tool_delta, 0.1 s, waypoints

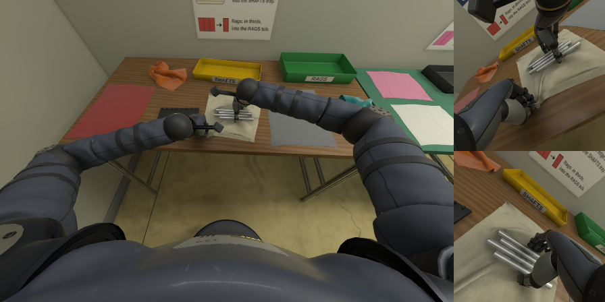R 41 485 501, -7 100 0, 6 0 100, 64, tips 15 7 125, 21 87 125, 4 87 125, -13 88 121, -28 90 109. L -94 488 382, 7 99 8, -5 9 -100, 0, tips 17 -48 120, 25 -57 126, 4 -53 124, -12 -50 122, -28 -52 109. Base. Head 3 58. Camera 1353, 0 85 53, 100 0 0

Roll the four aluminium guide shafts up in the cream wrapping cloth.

R499500490500500500507t500497500i499504500m500503500r500503500l500502500 L499500500t501481490i495519492m501506497r500500500 B500500500 E501498
